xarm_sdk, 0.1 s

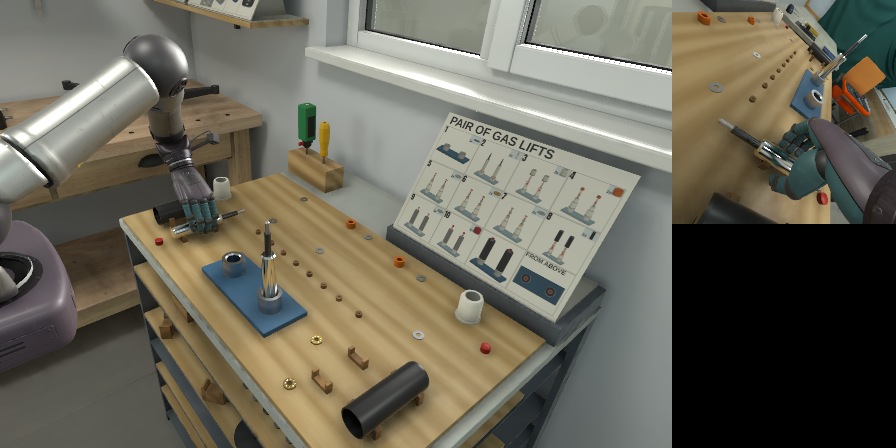R 489 243 38, 1 1 -100, 1 -100 -1, 41, tips 15 19 125, 21 76 125, 4 75 125, -12 76 122, -27 78 109. Base. Camera 101 -680 629, 57 64 -52, 77 -64 5
arm.set_servo_cartesian([489.0, 243.0, 37.6, -179.4, -0.3, 0.4])
arm.set_gripper_position(367)
arm.move_thumb(14.6, 18.9, 124.6)
arm.move_index(21.4, 75.6, 125.2)
arm.move_middle(3.5, 75.0, 125.2)
arm.move_ring(-12.5, 75.6, 121.6)
arm.move_little(-26.9, 77.7, 109.1)
base.move(0.0, 0.0, 0.0)

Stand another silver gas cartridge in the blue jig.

arm.set_servo_cartesian([489.0, 242.9, 37.3, -179.4, -0.3, 0.4])
arm.set_gripper_position(278)
arm.move_thumb(14.6, 24.9, 124.6)
arm.move_index(21.4, 70.6, 125.2)
arm.move_middle(3.5, 70.0, 125.2)
arm.move_ring(-12.5, 70.6, 121.6)
arm.move_little(-27.9, 72.7, 109.1)
base.move(0.0, 0.2, 0.0)
